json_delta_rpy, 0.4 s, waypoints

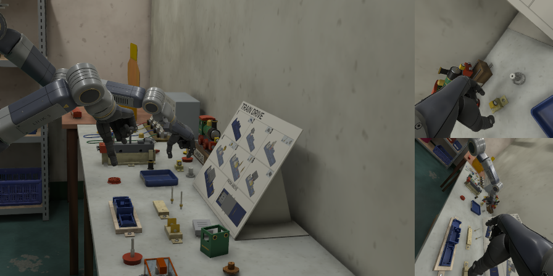R 471 -217 201, 30 14 -94, 21 96 21, 72, tips 15 -12 123, 15 106 124, 6 43 74, -10 40 67, -21 39 60. L 685 302 53, -6 34 -94, -99 -16 1, 34, tips 15 -13 124, 15 -79 125, 6 -43 74, -10 -40 66, -21 -39 60. Base. Camera 460 -1458 517, 17 96 -22, 98 -17 5

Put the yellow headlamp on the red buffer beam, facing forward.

{"right": {"position": {"x": 0.0, "y": -0.1, "z": -0.1}, "thumb": {"thumb_x": -0.2, "thumb_y": 0.3, "thumb_z": 0.1}, "index": {"index_x": 0.2, "index_y": 0.1, "index_z": 0.4}, "middle": {"middle_x": 0.0, "middle_y": 0.0, "middle_z": -0.1}, "ring": {"ring_x": -0.1, "ring_y": 0.4, "ring_z": -0.1}, "little": {"little_x": 0.3, "little_y": 0.0, "little_z": 0.0}}, "left": {"position": {"x": 0.1, "y": 0.3, "z": -20.6}, "rotation": {"roll": -0.1, "pitch": -0.4, "yaw": -1.4}, "grip": 0.21, "thumb": {"thumb_x": 0.0, "thumb_y": -10.1, "thumb_z": 0.0}, "index": {"index_x": 0.1, "index_y": 10.1, "index_z": 0.0}, "middle": {"middle_x": 0.0, "middle_y": -0.1, "middle_z": -0.3}, "ring": {"ring_x": 0.0, "ring_y": 0.1, "ring_z": -0.1}, "little": {"little_x": 0.4, "little_y": -0.5, "little_z": -0.4}}}
